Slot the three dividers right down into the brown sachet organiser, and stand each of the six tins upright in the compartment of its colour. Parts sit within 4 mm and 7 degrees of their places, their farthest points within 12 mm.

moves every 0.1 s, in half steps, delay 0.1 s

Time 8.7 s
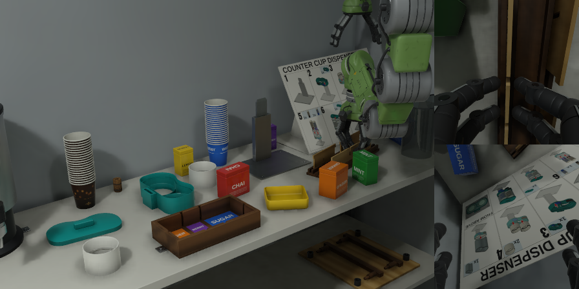C521 R609600751500600500401500486126t518426647i518574647m482574647r482426647e645559686 L596667680500600500425500566010t518514647i518487647m482487647r482513647e598620604

Lt500495500i500506500m500506500r500494500
Lt500495500i500506500m500506500r500494500
L499500497t500495500i500502499m500502499r500499499
Lt500492496i500514493m500514493r500486493
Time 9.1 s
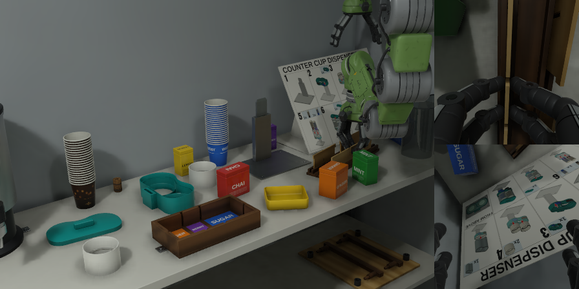C521 R609600751500600500401500486126t518426647i518574647m482574647r482426647e645559686 L596667680500600501425500566001t518509647i518492648m482492648r482509648e598620603

L499498497t500483490i500526484m500526484r500473484
L501484498t500477485i500535476m500535476r500465476
L501462498i500534477m500534477r500466477
L498434496r500467478
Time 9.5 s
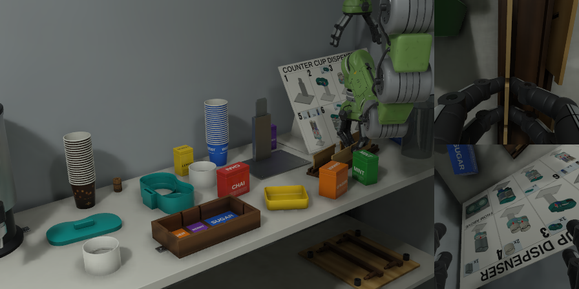C521 R609600751500600500401500486126t518426647i518574647m482574647r482426647e645559686 L596664680500600501425500566000t518507646i518493646m482493646r482507646e598619604

L492412493500496500500t500479487
L476410486500486500500
L457422475499474502500
L431448459497458501500
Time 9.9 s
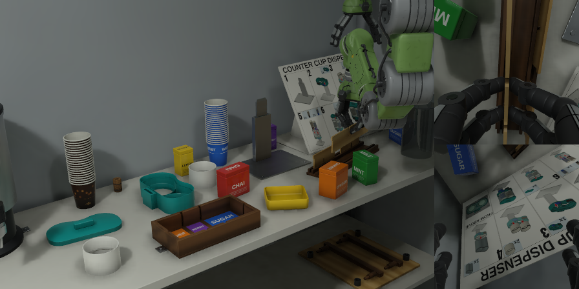C521 R610600751500600500401500486126t518426647i518574647m482574647r482426647e645559686 L592647678500600501419499559000t518507646i518493646m482493646r482507646e596612604

L410470447497446501500
L399488438499440502500
L398494433499436502500
L399496431499436502500
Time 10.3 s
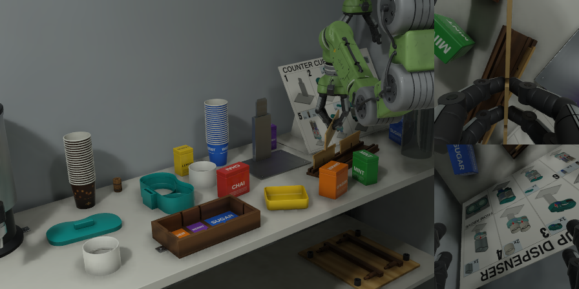C521 R609600751500600500401500486126t518426647i518574647m482574647r482426647e645559686 L572643666499600500402499521000t518507646i518493646m482493646r482507646e591609596

L400496429499434502500
L404498427499436502500
L405500425499436502500
L406500424498434503500
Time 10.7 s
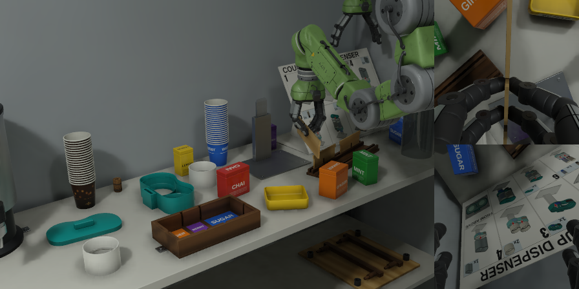C521 R609600751500600500401500486126t518426647i518574647m482574647r482426647e645559686 L552643652499600500403499475000t518507646i518493646m482493646r482507646e587607588

L409500423500434504500
L411500419500434504500
L412498418500434504500
L415498415498436503500
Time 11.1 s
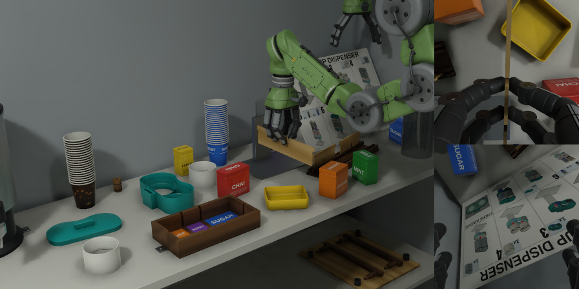C521 R609600751500600500401500486126t518426647i518574647m482574647r482426647e645559686 L532643636498600499425497434000t518507646i518493646m482493646r482507646e584606583

L418498415501436503500
L419502413501436503500
L420502411500434504500
L424504409500436504500
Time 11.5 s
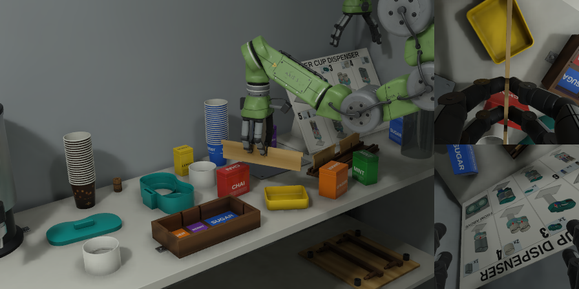C521 R609600751500600500401500486126t518426647i518574647m482574647r482426647e645559686 L515644618497600498463497407000t518507646i518493646m482493646r482507646e579605579

L425508407500436504500
L427510403500436504500
L428510402500436504500
L431512401501436505500
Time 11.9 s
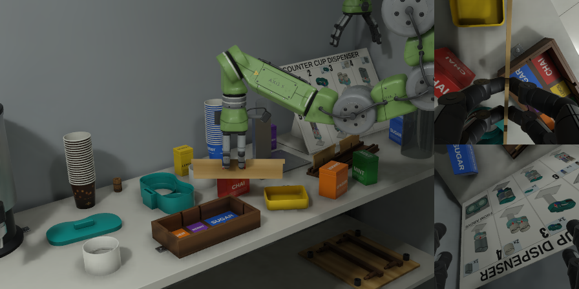C521 R609600751500600500401500486126t518426647i518574647m482574647r482426647e645559686 L500646598497600497509497400000t518507646i518493646m482493646r482507646e572604576

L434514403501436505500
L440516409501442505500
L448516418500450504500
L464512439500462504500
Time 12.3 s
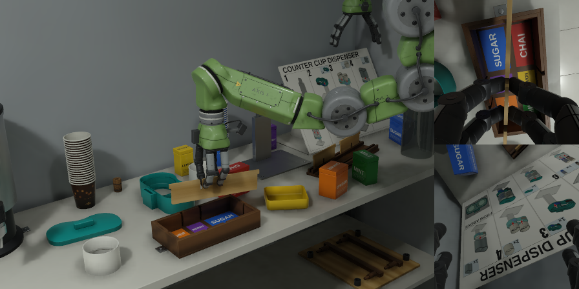C521 R609600751500600500401500486126t518426647i518574647m482574647r482426647e645559686 L487649580496600497548499413000t518507645i518493646m482493646r482507646e564603572

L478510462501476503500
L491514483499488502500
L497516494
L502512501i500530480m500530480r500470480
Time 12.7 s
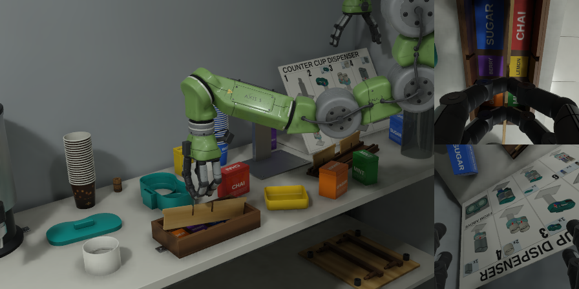C521 R609600751500600500401500486126t518426647i518574647m482574647r482426647e645559686 L483653574495600496559499419000t518505644i518496645m482496645r482504645e562604570

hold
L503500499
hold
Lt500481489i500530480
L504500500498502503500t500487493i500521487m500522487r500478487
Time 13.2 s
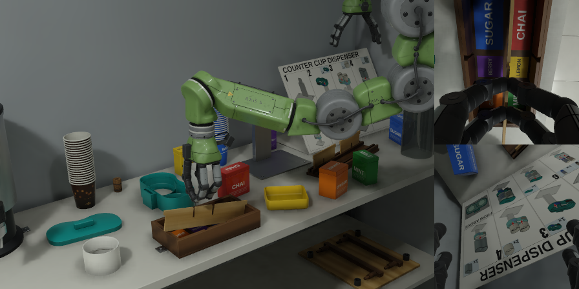C521 R609600751500600500401500486126t518426647i518574647m482574647r482426647e645559686 L483653574495600496558499419000t518505645i518496645m482495645r482505645e562604570

L504502500497502505500t500501499i500502497m500503497r500498497
L506504501496504507500t500512501i500488501m500488501r500512501
L504502500495504509500t500512502i500486502m500486502r500513502
L504506500494504510500t500510502m500488502r500511502
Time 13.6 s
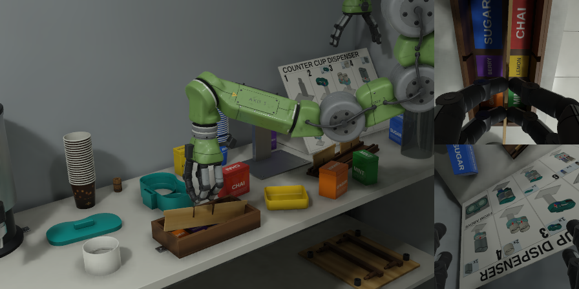C521 R609600751500600500401500486126t518426647i518574647m482574647r482426647e645559686 L484654574490599493557500417010t518514646i518488645m482488646r482512646e565607571

L504510500494504510500t500504501m500494501
L504516500496502507500t500501500i500498500
L503520499
L501522498499500502500t500499500
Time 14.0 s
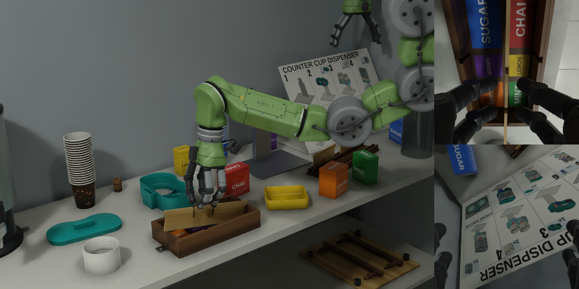C521 R609600751500600500401500486126t518426647i518574647m482574647r482426647e645559686 L484657574485598490555500417020t518518646i518482647m482482647r482518647e569610571

L501522498m500501500
L502520501i500501500r500499500
L502516501
hold
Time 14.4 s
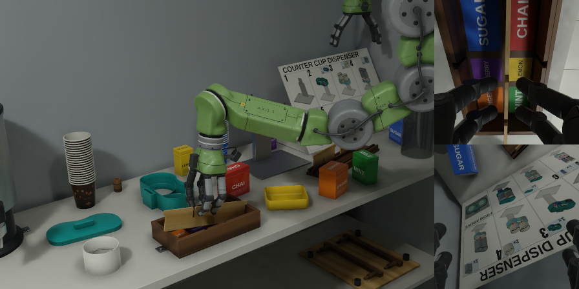C521 R609600751500600500401500486126t518426647i518574647m482574647r482426647e645559686 L484662575485598490555500417018t518517646i518483646m482483647r482518647e569611571

hold
L501498498
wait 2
L503498499
Lt500495500i500505500m500505500r500495500
L503500499
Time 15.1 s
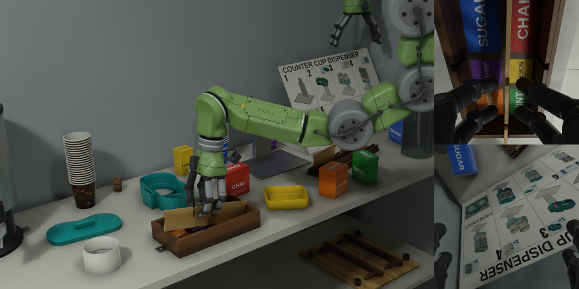C521 R609600751500600500401500486126t518426647i518574647m482574647r482426647e645559686 L484662575485598490555500417016t518516647i518484647m482483647r482517647e569611571

Lt500495500i500505500m500505500r500495500
Lt500495500i500505500m500506500r500495500
Lt500495500i500505500m500505500r500495500
Lt500495500i500505500m500506500r500495500
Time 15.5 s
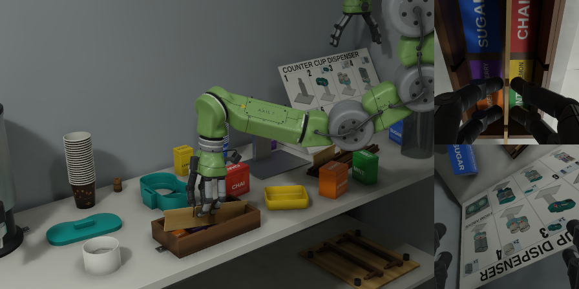C521 R609600751500600500401500486126t518426647i518574647m482574647r482426647e645559686 L484663574485598490555500417003t518509647i518490647m482490647r482510647e569611571

Lt500495500i500505500m500506500r500494500
Lt500496498i500506497m500507497r500493497
Lt500487493i500519489m500520489r500481489
Lt500479487i500531480m500531479r500470480
Lt500477486i500533479m500533478r500467478
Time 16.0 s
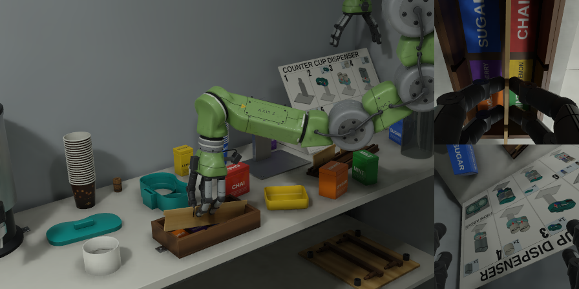C521 R609600751500600500401500486126t518426647i518574647m482574647r482426647e645559686 L484663574485598490555500417000t518507646i518493646m482493647r482507646e569611571

Li500532479
L504498500
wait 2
L502490501501500498500
L502480501502500497500
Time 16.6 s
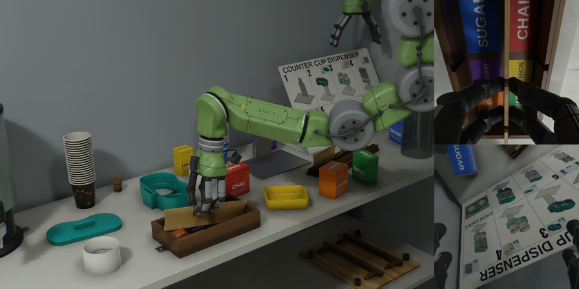C521 R609600751500600500401500486126t518426647i518574647m482574647r482426647e645559686 L484663574485598490555500417000t518506646i518493646m482493646r482507646e569611571

L503466499503500495500
L503458499505500491500
L500450500509498489500
L502452501509494489500
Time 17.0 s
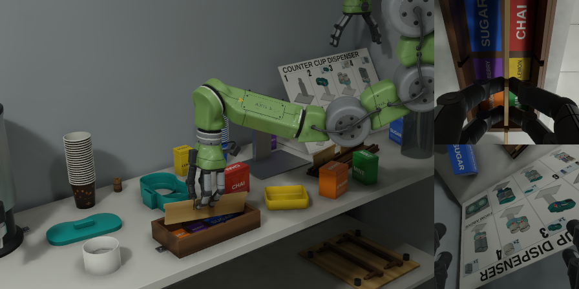C521 R609600751500600500401500486126t518426647i518574647m482574647r482426647e645559686 L484656575490599493555500417000t518506646i518493646m482493646r482507646e566607571

L503468502507494492500
L503490502503496495500
L503510502
L502520501
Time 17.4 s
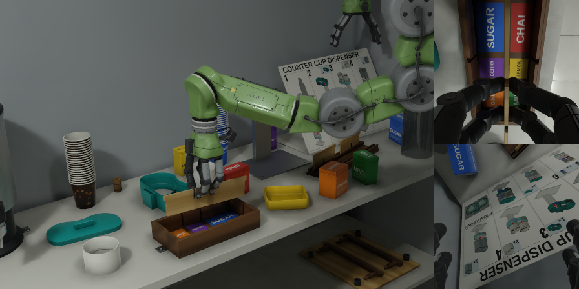C521 R609600751500600500401500486126t518426647i518574647m482574647r482426647e645559686 L485651575495600496558500419000t518506646i518493646m482493646r482507646e563604570

L503516499
hold
hold
hold
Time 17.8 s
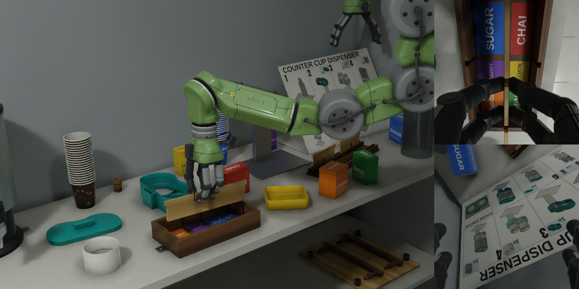C521 R609600751500600500401500486126t518426647i518574647m482574647r482426647e645559686 L485654575495600496558500419000t518506646i518493646m482493646r482507646e564605570

L500504500
L498510499500502500500
L498518499
L501520498
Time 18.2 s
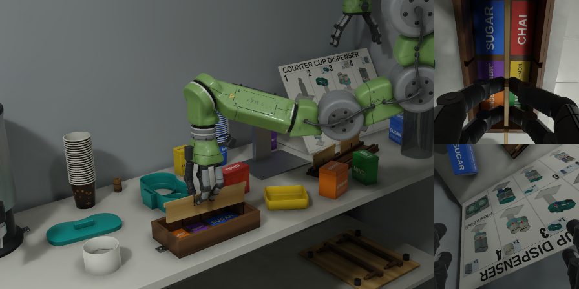C521 R609600751500600500401500486126t518426647i518574647m482574647r482426647e645559686 L484656575495600496557500418000t518506646i518493646m482493646r482507646e563605570

L504516500
L506510501
L506516501502500501500
L504522500503500499500
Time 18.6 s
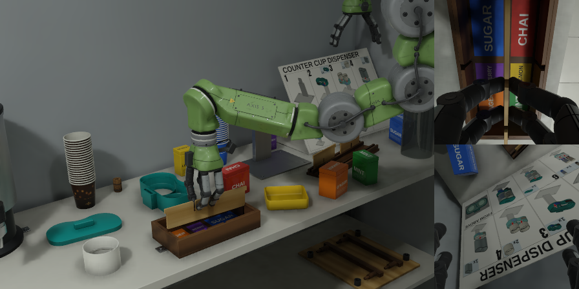C521 R609600751500600500401500486126t518426647i518574647m482574647r482426647e645559686 L484659576495600497557500418000t518506646i518493645m482493646r482507646e564607570

L504518500
hold
hold
hold
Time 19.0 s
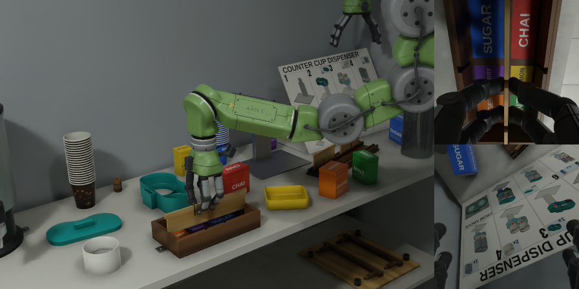C521 R609600751500600500401500486126t518426647i518574647m482574647r482426647e645559686 L484661575496600498557500418000t518506645i518493645m482493646r482507646e564607570

L501518498504500498500
L500534496509500493500
L500542496
L501540498
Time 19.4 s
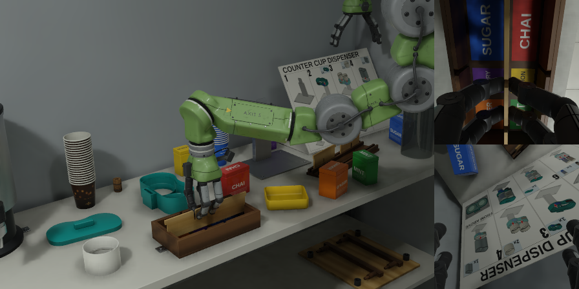C521 R609600751500600500401500486126t518426647i518574647m482574647r482426647e645559686 L484666575499600502557502418000t518506645i518493645m482493646r482507646e561607569

L503526499
hold
L503506499
hold
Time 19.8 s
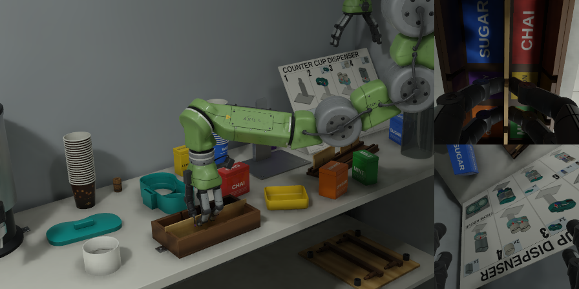C521 R609600751500600500401500486126t518426647i518574647m482574647r482426647e645559686 L484669575499600501557502418000t518507646i518493646m482493646r482507646e562608569

Lt500483491i500525486m500525485r500475486
Lt500494497i500509496m500509496r500491496
L503504499t500501500i500499500m500499500r500501500
Lt500501500i500499500m500499500
L503502499501500498500t500502500i500499500m500499500r500501500
L503488499t500502500i500498500m500498500r500502500
L504468500t500506500i500495500m500494500r500505500
